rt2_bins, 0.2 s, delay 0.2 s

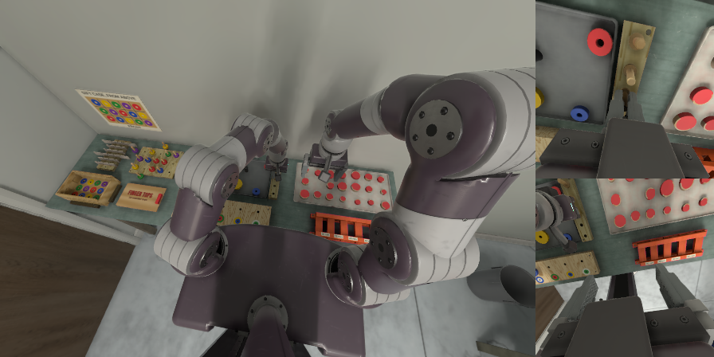R 345 -107 319, 0 0 -100, 0 -100 0, 94. L 467 44 55, -1 0 -100, 0 -100 0, 9. Base. Camera 7 10 874, 47 8 -88, 16 -99 0

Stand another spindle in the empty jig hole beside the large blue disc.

0 128 128 128 128 128 128 0 117 142 144 128 128 128 254 128 128 128
